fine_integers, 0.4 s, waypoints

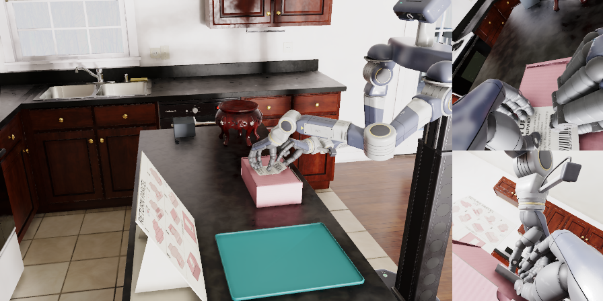R 558 3 110, 77 32 -55, 50 21 84, 8, tips 16 30 124, 16 61 126, 6 44 70, -10 40 62, -22 40 56. L 624 12 97, 2 -2 -100, -63 78 -2, 27, tips 15 -26 124, 21 -68 126, 4 -68 125, -12 -68 122, -27 -70 109. Base. Camera 995 1434 750, -15 -92 -37, -99 16 -2
55847,341,10985,13193,19768,10741,800,1599,2959,12430,1592,6148,12567,649,4369,6954,-989,4027,6219,-2172,3955,5633,62420,1176,9744,-10414,29530,-324,2651,1471,-2628,12415,2123,-6764,12562,414,-6794,12498,-1239,-6798,12156,-2739,-6983,10899,0,0,0

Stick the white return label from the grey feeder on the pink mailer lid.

54503,221,10749,13226,19744,10724,835,1354,3014,12465,1551,6158,12583,652,4428,7304,-991,4036,6514,-2192,4019,5758,62369,1259,8877,-10414,29565,-286,2606,1569,-2697,12428,2117,-6722,12559,314,-6894,12597,-1241,-6794,12159,-2749,-7034,10893,8,-1,0
